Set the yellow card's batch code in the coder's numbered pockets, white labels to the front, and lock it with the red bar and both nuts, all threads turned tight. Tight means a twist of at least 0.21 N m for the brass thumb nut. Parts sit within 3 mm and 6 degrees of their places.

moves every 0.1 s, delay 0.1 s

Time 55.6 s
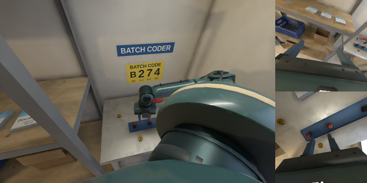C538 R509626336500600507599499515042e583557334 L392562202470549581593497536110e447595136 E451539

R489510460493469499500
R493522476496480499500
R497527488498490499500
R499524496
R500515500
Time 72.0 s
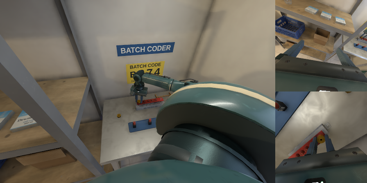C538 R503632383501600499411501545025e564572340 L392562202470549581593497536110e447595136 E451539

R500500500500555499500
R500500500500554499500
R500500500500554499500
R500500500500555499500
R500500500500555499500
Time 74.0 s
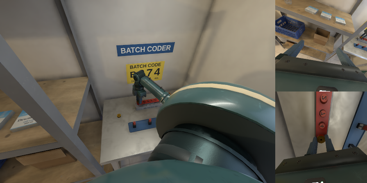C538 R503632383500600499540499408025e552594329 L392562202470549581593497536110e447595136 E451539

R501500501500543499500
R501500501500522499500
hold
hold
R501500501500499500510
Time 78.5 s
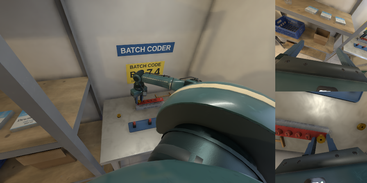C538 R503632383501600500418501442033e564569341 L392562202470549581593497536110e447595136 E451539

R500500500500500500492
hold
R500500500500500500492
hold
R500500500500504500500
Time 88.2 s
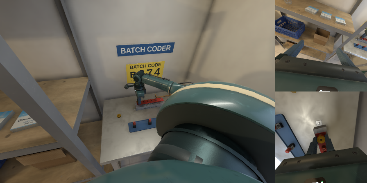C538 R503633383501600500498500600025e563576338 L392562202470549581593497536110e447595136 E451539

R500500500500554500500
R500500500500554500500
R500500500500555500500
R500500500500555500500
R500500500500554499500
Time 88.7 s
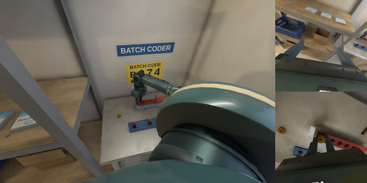C538 R503633383500600500582500557025e561581336 L392562202470549581593497536110e447595136 E451539

R500500500500554499500
R500500500500555500500
R500500500500555500500
R500500500500554500500
R500500500500554499500
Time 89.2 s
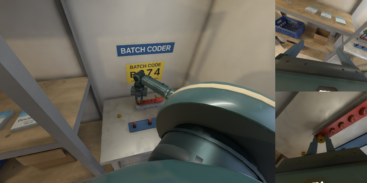C538 R503633383500600499593500464025e557587333 L392562202470549581593497536110e447595136 E451539

R500500500500555499500
R500500500500555500500
R500500500500554500500
R500500501500554499500
R500500501500554499500
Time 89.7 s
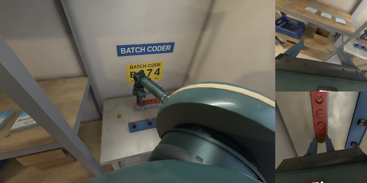C538 R503633383500600500521499402025e551595328 L392562202470549581593497536110e447595136 E451539

R500500501500543500500
R500500501500522500500
hold
hold
R500500501500500500510
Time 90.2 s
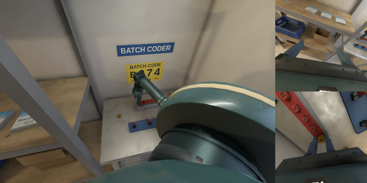C538 R503633383501600499482500402025e547597326 L392562202470549581593497536110e447595136 E451539

R500500501500500500509
R500500500
hold
R500500500500496500500
R500500500500478500500
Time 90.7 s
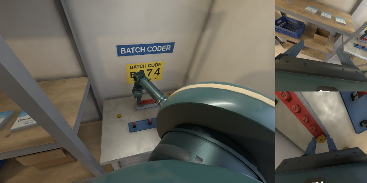C538 R503633383501600500484500401034e547597326 L392562202470549581593497536110e447595136 E451539

R500500500500458500500
R500500500500447500500e518486510
R500500500500446500500
R500500499500446500500
R500500499499446501500
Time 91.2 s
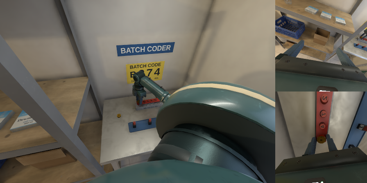C538 R503633384501600500557499418034e553592330 L392562202470549581593497536110e447595136 E451539

R500500500499445501500
R500499501500445500500
R500500500500446500500
R500500500500446500500
R500500500499446501500
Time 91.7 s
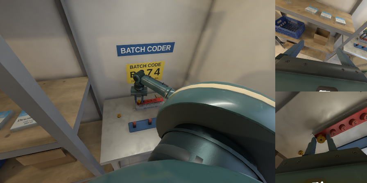C538 R503633383501600500599499512034e559584335 L392562202470549581593497536110e447595136 E451539

R499500500499446501500
R500500500500446500500
R500500500500445500500
R500499500500445500500
R500500500500446501500
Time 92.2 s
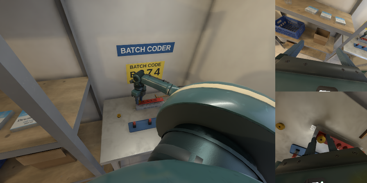C538 R503633383501600499553500585034e561579337 L392562202470549581593497536110e447595136 E451539

R500500500500446501500
R500500500500446500500
R500500500500445500500
R500500500500449500500
R500500500500468500500
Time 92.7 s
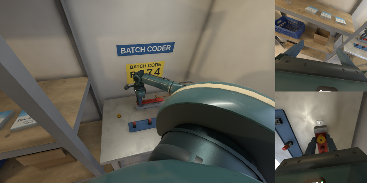C538 R503633383501600500452501588034e563573339 L392562202470549581593497536110e447595136 E451539

R500500500500487500500
hold
R500500500
R500500500500501500492
hold
hold
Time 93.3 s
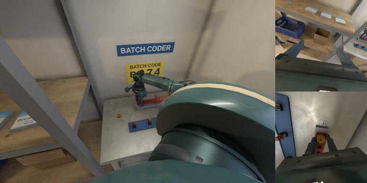C538 R503633383501600500443501582028e563573340 L392562202470549581593497536110e447595136 E451539

R500500500500500500492
hold
R500500500500500500492
R500500500500503500500
R500500500500521500500
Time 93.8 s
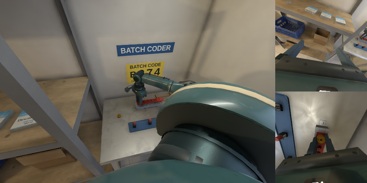C538 R503633383501600500444501583025e563573340 L392562202470549581593497536110e447595136 E451539

R500500500500540500500
R500500500500550500500
R500500500500551500500
R500500500500552500500
R500500500500552500500
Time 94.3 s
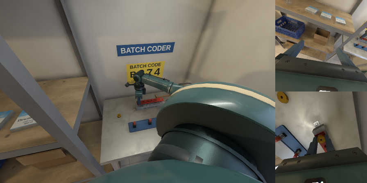C538 R503633383501600499523500597025e562577338 L392562202470549581593497536110e447595136 E451539

R500500500500552499500
R500500500500552499500
R500500500500552500500
R500500500500552500500
R500500500500552500500
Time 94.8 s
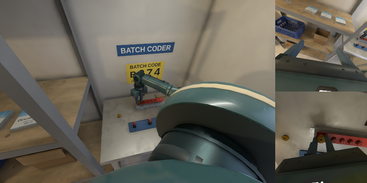C538 R503633383500600499592500539025e560582336 L392562202470549581593497536110e447595136 E451539

R500500500500552499500
R500500500500552499500
R500500500500552499500
R500500500500552499500
R500500501500552499500
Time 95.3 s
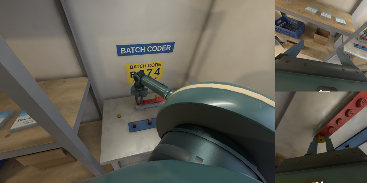C538 R503633383500600499586499449025e557588332 L392562202470549581593497536110e447595136 E451539

R500500501500552499500
R500500501500548499500
R500500500500531500500
R500500500500513500500
hold
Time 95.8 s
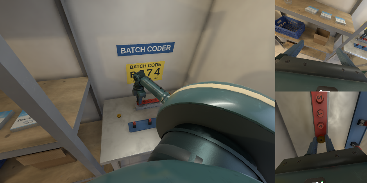C538 R503633383500600499539499408025e553593329 L392562202470549581593497536110e447595136 E451539

hold
R500500500500510500500
R500500500500518500500
R500500500500515500500
hold
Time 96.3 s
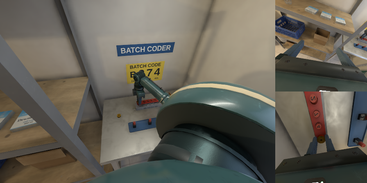C538 R503633383500600499525499403026e552594329 L392562202470549581593497536110e447595136 E451539

hold
R500500501500510500500
R500500501500517500500e497502499
R500500500500514500500
hold
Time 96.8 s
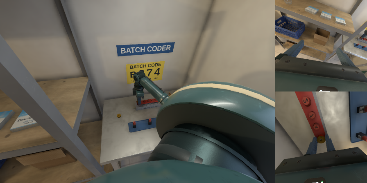C538 R503633383500600499509499400027e550595328 L392562202470549581593497536110e447595136 E451539

hold
R500500501500510500500
R500500501500517500500
R500500501500514500500
hold
